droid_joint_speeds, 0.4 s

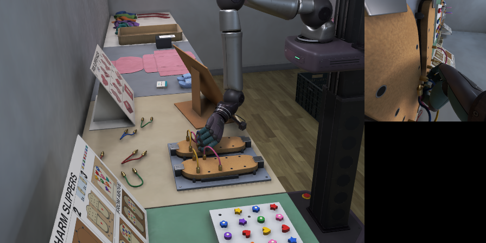R joints -8 78 11 100 -28 -56 -75, 560 231 40, 81 1 -58, 0 100 2, 0, tips 15 36 106, 19 56 109, 7 45 62, -10 43 55, -22 42 51. Torso joints 825. Base. Camera 737 1403 689, -10 -90 -42, -99 13 -4

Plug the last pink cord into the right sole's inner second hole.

[-0.01, -0.09, 0.01, 0.07, 0.02, 0.02, 0.00, 0.94, -0.005, -0.062, 0.034, -0.011, 0.066, 0.034, 0.000, -0.003, 0.029, 0.001, -0.007, 0.025, 0.002, -0.008, 0.021, 0.000, 0.000, 0.000, 0.000]
